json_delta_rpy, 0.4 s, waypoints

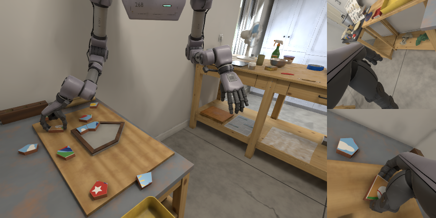R 261 -459 30, 0 0 -100, 8 -100 0, 54, tips 14 11 125, 24 81 125, 5 79 126, -11 40 66, -27 38 59. L 306 321 161, -2 19 -98, -100 -2 1, 96, tips 15 12 123, 26 -105 124, 5 -106 125, -16 -106 122, -40 -102 103. Base. Camera 969 -24 485, -89 8 -46, 8 100 3

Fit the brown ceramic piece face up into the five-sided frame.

{"right": {"position": {"x": -0.1, "y": 0.1, "z": 4.8}, "grip": 0.40, "thumb": {"thumb_x": 1.2, "thumb_y": 12.1, "thumb_z": -1.1}, "index": {"index_x": 0.0, "index_y": -5.7, "index_z": 0.0}, "middle": {"middle_x": 0.0, "middle_y": -4.1, "middle_z": -1.7}, "ring": {"ring_x": 0.0, "ring_y": 0.0, "ring_z": -3.0}, "little": {"little_x": 0.0, "little_y": 0.0, "little_z": -3.3}}, "base": {"forward": -0.1, "left": 0.2, "turn_left": 0.0}}
